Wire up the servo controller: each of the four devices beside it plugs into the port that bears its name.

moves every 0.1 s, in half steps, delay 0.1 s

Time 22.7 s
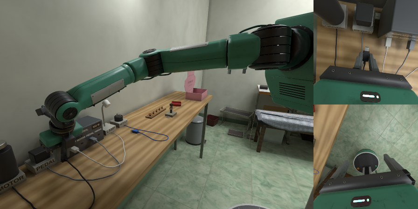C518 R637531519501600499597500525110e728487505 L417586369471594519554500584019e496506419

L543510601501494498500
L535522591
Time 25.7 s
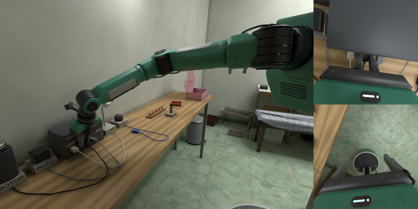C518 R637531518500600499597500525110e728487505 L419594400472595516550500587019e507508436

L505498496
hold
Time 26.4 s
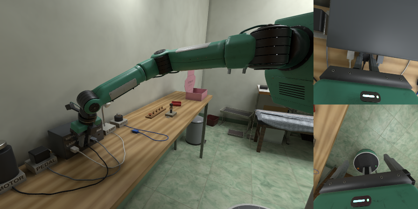C518 R636531519501600499597500525110e728487505 L419594400470594517550500587019e507507437

hold
hold
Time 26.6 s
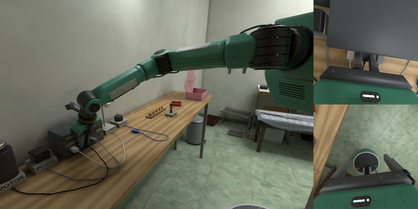C518 R636531519501600499597500525110e728487505 L419594400470594517550500587023e507507437

hold
L509486501
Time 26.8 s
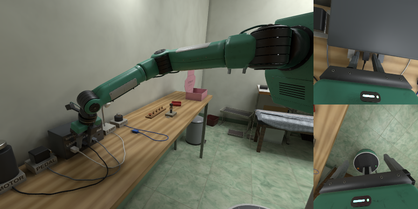C518 R636531518501600499597500525110e728487505 L420594399470594517550500587040e507507437

L519466501
L538448508
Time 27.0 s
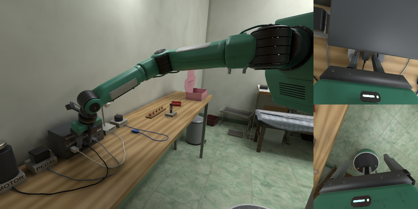C518 R636531518501600499597500525110e728487505 L420593399470594517550500587040e507506437

L560444526
L578452542500498500500
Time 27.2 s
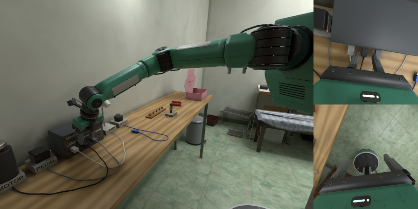C518 R636531518501600499597499525110e728487505 L423588400470594517550500587040e509503441

L582468553
L582482560498498499500
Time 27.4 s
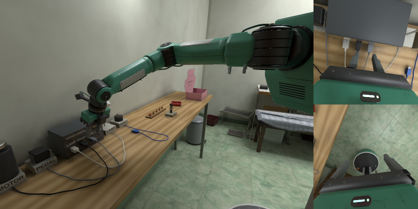C518 R637531518501600499597500525110e728487505 L431583404470594517549500587040e516498447

L580494564499498497500
L582498565501498498500
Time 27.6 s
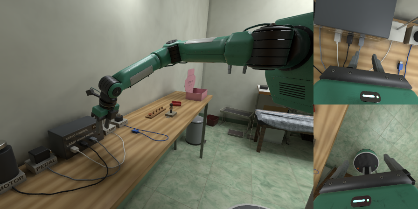C518 R637531519501600499597500525110e728487505 L440581410469594517549500587040e523495454

L581500566500498500500
L581502566500498500500
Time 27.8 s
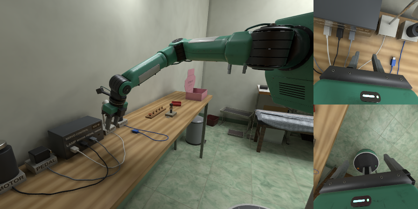C518 R636531519501600499597499525110e728487505 L448581417470594517548500588040e531492460

L581504569501498498500
L578508567501498498500
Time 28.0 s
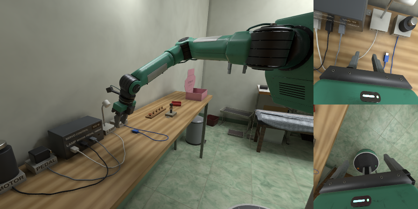C518 R636531519501600499597500525110e728487505 L457581424469594516547500588040e540491465

L575514567498498499500
L562522561
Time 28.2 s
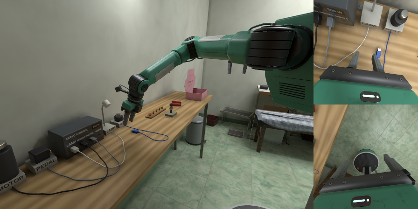C518 R637531519501600499597500525110e728487505 L465582432470594516547500588040e549489469

L546528550
L526526529
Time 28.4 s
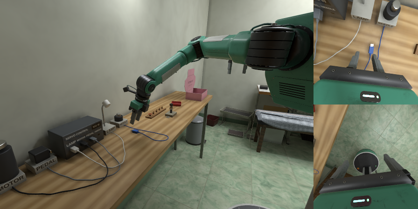C518 R637531519501600499597500525110e728487505 L472584438469594515546501589040e558489472

L508518513
L501510503
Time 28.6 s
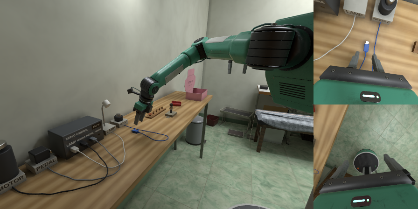C518 R637531519501600499597500525110e728487505 L475587442470594515546501589040e562491473

hold
hold
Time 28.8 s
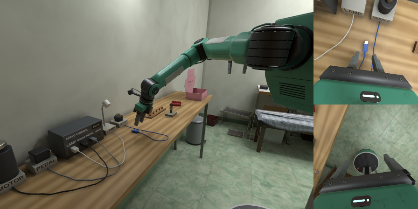C518 R637531519501600499597500525110e728487505 L475589443470594515546501589040e562492473

hold
L497510501502498501500
L488530504
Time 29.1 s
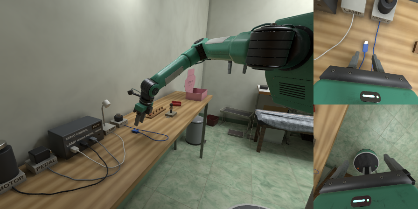C518 R637531519501600499597500525110e728487505 L475589443470594515546500589040e562492473

L479548505500498500500
L477554506
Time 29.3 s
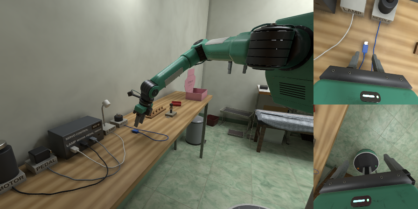C518 R637531519501600499597500525110e728487505 L474592443469594516545500589040e561494473

L482544505
L491528503
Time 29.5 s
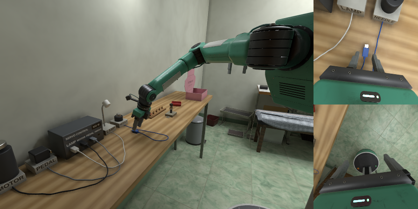C518 R637531519501600499597500525110e728487505 L471598444470594515545500589040e558498472

L497512501
L500502500
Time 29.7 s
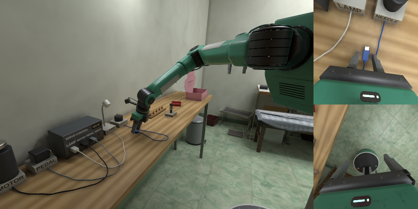C518 R636531519501600499597500525110e728487505 L470602445470594515545500589040e557501471

hold
hold
